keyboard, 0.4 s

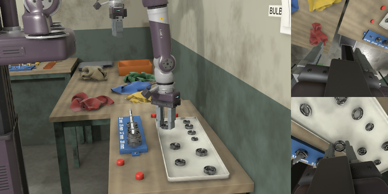R 58 422 1093, 0 100 0, 78 0 -63, 35. L -133 140 1511, 0 100 0, 27 0 -96, 94. Base. Camera 473, -1 28 96, 100 4 0

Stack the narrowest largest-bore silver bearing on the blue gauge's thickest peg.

R> a68 r42 s50 x11
